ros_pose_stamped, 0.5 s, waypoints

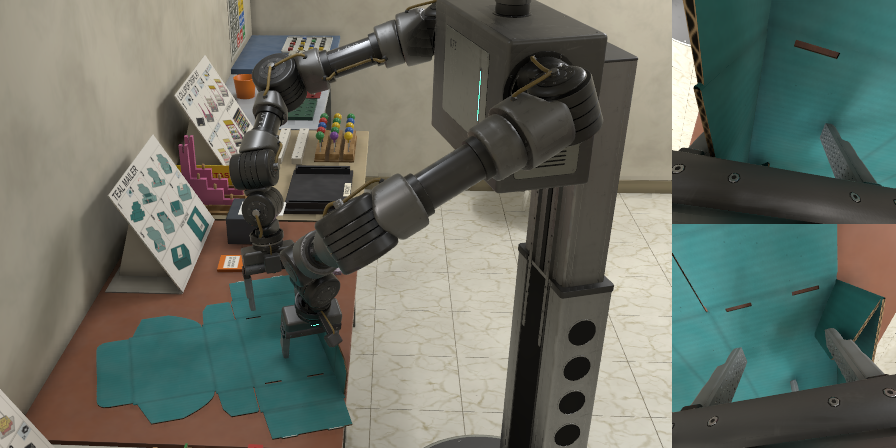R 487 -104 63, -5 17 -98, -100 -3 4, 88. L 440 17 17, 2 -35 -94, 100 6 -1, 85. Camera 680 1389 1006, -19 -87 -45, -98 22 -1
right_pose: {position: {x: 0.4866, y: -0.1042, z: 0.0628}, orientation: {x: -0.714, y: 0.694, z: 0.076, w: 0.044}}
right_gripper: {position: 0.0878}
left_pose: {position: {x: 0.4395, y: 0.0174, z: 0.0174}, orientation: {x: 0.675, y: 0.717, z: -0.122, w: 0.126}}
left_gripper: {position: 0.0854}

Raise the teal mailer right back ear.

right_pose: {position: {x: 0.5432, y: -0.1457, z: 0.0965}, orientation: {x: -0.885, y: 0.462, z: 0.032, w: 0.040}}
right_gripper: {position: 0.0769}
left_pose: {position: {x: 0.4375, y: 0.0169, z: 0.0077}, orientation: {x: 0.674, y: 0.718, z: -0.136, w: 0.111}}
left_gripper: {position: 0.0853}
